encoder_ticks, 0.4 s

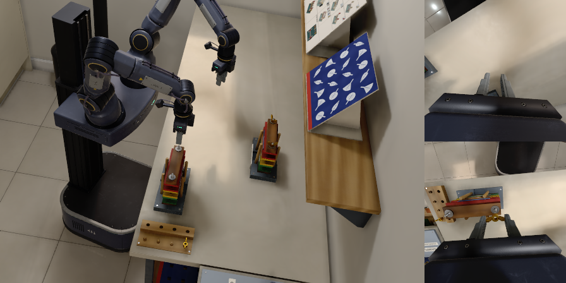R joints 6 19 20 109 -29 61 14, 410 -189 244, 0 0 -100, -26 97 0, 41. L joints 6 21 16 105 -29 62 10, 430 202 242, 0 0 -100, 26 96 0, 24. Torso joints 570. Base. Camera 822 -1353 1535, -16 67 -72, 92 36 13
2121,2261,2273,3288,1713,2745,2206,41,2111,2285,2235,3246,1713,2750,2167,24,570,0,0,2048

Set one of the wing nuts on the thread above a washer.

2123,2283,2262,3305,1694,2707,2219,30,2111,2285,2235,3246,1713,2750,2167,24,570,0,0,2048
